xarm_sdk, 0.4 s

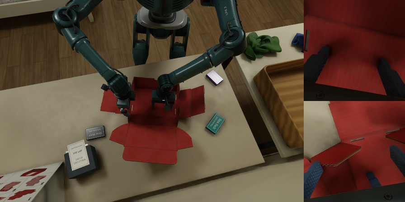R 524 -124 96, -3 10 -99, -100 0 3, 110. L 499 38 16, 17 0 -99, 0 -100 0, 80. Base. Camera 831 0 896, -38 -2 -92, -8 100 1
right.set_servo_cartesian([523.6, -124.3, 96.0, 178.3, 5.8, -90.1])
right.set_gripper_position(850)
left.set_servo_cartesian([498.7, 38.0, 16.1, 180.0, -9.7, 0.2])
left.set_gripper_position(618)
base.move(0.0, 0.0, 0.0)

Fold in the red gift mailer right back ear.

right.set_servo_cartesian([469.1, -123.6, 99.3, 169.4, 5.7, -90.2])
left.set_servo_cartesian([497.3, 39.6, -0.9, 180.0, -9.3, 0.2])
left.set_gripper_position(619)
base.move(-0.1, -0.1, 0.0)
